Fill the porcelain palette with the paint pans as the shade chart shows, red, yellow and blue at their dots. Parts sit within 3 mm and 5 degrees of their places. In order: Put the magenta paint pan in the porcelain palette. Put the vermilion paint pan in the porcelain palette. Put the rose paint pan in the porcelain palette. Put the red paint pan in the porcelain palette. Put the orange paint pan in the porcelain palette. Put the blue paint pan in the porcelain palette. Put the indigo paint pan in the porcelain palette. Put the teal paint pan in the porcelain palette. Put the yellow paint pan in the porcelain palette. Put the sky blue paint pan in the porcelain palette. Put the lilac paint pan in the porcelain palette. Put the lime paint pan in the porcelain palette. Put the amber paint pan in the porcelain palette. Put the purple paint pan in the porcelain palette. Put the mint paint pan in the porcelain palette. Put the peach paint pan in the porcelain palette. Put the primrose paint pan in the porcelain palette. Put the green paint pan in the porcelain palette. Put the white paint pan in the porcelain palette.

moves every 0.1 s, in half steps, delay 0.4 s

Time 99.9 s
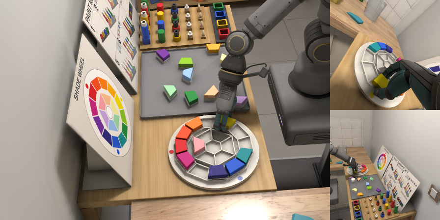C546 R520701428500600500450500413037t513514605i517564606m504564605e592609469

R475442510500512500500
R449462521500526500500
R422478537498540499500
R401486559500554500500
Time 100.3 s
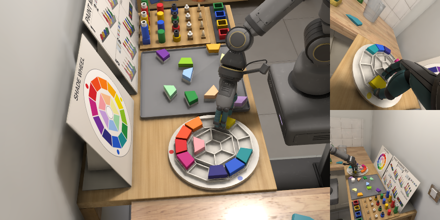C546 R520696428500600500450500413037t513514605i517564606m504564605e595609469

R388490582500566500500
R392494605499576502500
R410498626499580502500
R442500643501584503500
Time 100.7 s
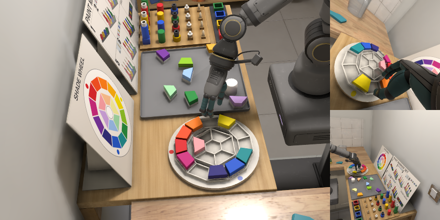C546 R511689432501600500436500423037t513514605i517564606m504564605e595609469

R476502654502588501500
R508504644502584501500
R530510625502576501500
R538514593502560501500
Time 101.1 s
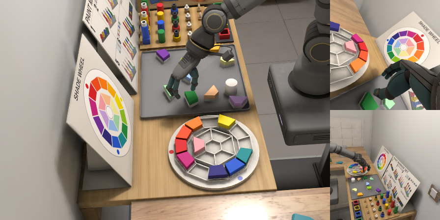C546 R493688451501600499408500460037t513514605i517564606m504564605e587609472

R534520564502542501500
R522528538500524500500
R511538517
R502534505501504498500
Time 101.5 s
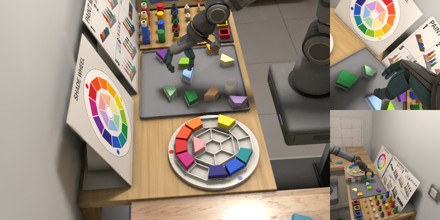C546 R494689475500600500400500509037t513514605i517564606m504564605e590609472

R499522502
hold
hold
hold
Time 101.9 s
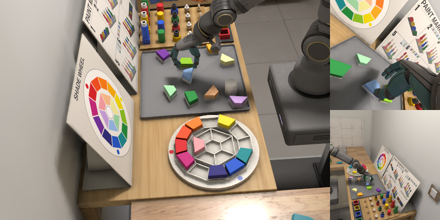C546 R497694481500600500403500523037t513514605i517564606m504564605e592609470

R500516500
R500532500
R500540500
R500530500
R500516500
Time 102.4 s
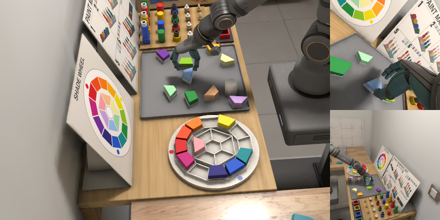C546 R497696481500600500403500524037t513514605i517564606m504564605e590609471

hold
R499502502
hold
hold
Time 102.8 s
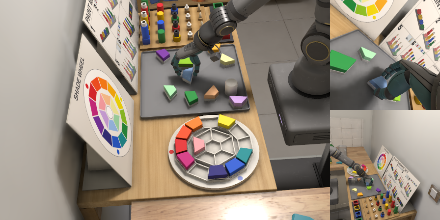C546 R497702481501600500403500524037t513514605i517564606m504564605e587609473

Rt500504500i500497500m500497500
Rt500506500i500494500m500495500
hold
Rt500505500i500495500m500495500
Rt500506499i500495499m500498500
Rt501519494i500487496m500495498
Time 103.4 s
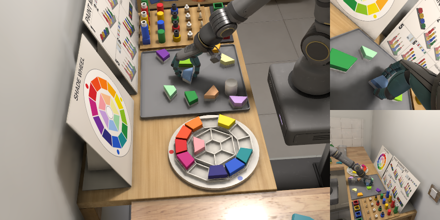C546 R497703481500600500403500524036t513515605i517563606m504564605e586609474

R499494502t503530488i499481493m500491496
R499460502i499481493
R496424499i499480493m500490497
R489418483t503526490i500481493
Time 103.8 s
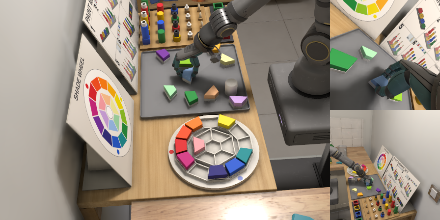C546 R497702481500600500403500524026t513520605i517558606m504559605e586609474

R479436466t502524491i500483494m500492497
R464462437500502500500t502520494i501485496m500493498
R455476410500508500500t501517495i501487497m500494498
R459486376500514500500t501515495i500489497m500495498
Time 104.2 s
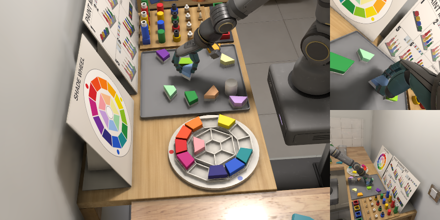C546 R497699482500600500403500524023t513522604i517558605m504558605e590609471

R471490355500518500500t501513497i499491498m500496499
R500492342499524502500t500511497i499492498m500497499e442508517
R529496344499532502500t501512497i500491498m500496499
R558496351499540504500t501513497
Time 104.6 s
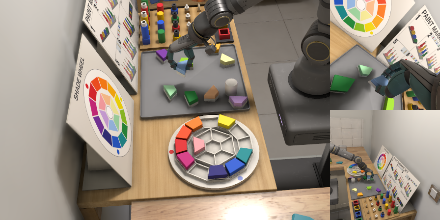C546 R492688471501600500403500525023t513522604i518557605m503558605e590609470

R576498355497546501500t501515496i500490497
R585500359497554501500i500489497
R585502365498562499500
R571506379500562500500t501516496m500495499
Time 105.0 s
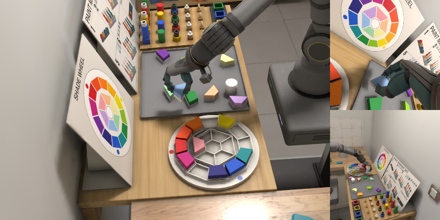C546 R491686444501600501408500538024t513521604i517557605m503558605e579610473

R555508395501558498500
R535512424501544498500
R521516450501530498500
R508526478500516500500t502515496i499490497
